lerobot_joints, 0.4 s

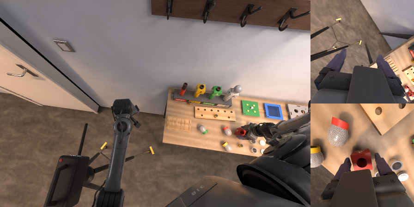R joints -11 76 -90 70 19 8 69, 8 -622 35, 14 5 -99, 38 -92 0, 74. L joints 15 -4 -39 90 12 -100 27, 462 -12 241, 12 0 -99, 0 -100 0, 94. Torso joints 710. Base. Camera 207 -30 967, 31 -19 -93, -53 -85 0
{"right_j1.pos": -10.9, "right_j2.pos": 75.9, "right_j3.pos": -89.5, "right_j4.pos": 70.4, "right_j5.pos": 18.6, "right_j6.pos": 8.4, "right_j7.pos": 69.3, "right_grip.pos": 79, "left_j1.pos": 15.3, "left_j2.pos": -4.2, "left_j3.pos": -38.7, "left_j4.pos": 90.3, "left_j5.pos": 12.3, "left_j6.pos": -99.6, "left_j7.pos": 26.7, "left_grip.pos": 100, "t1.pos": 710.0, "forward.pos": 0.0, "left.pos": 0.0, "turn_left.pos": 0.0}

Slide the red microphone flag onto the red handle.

{"right_j1.pos": -10.9, "right_j2.pos": 75.9, "right_j3.pos": -89.5, "right_j4.pos": 70.3, "right_j5.pos": 18.6, "right_j6.pos": 8.5, "right_j7.pos": 69.3, "right_grip.pos": 51, "left_j1.pos": 15.3, "left_j2.pos": -4.2, "left_j3.pos": -38.7, "left_j4.pos": 90.3, "left_j5.pos": 12.3, "left_j6.pos": -99.6, "left_j7.pos": 26.7, "left_grip.pos": 100, "t1.pos": 710.0, "forward.pos": -0.1, "left.pos": -0.2, "turn_left.pos": 0.0}
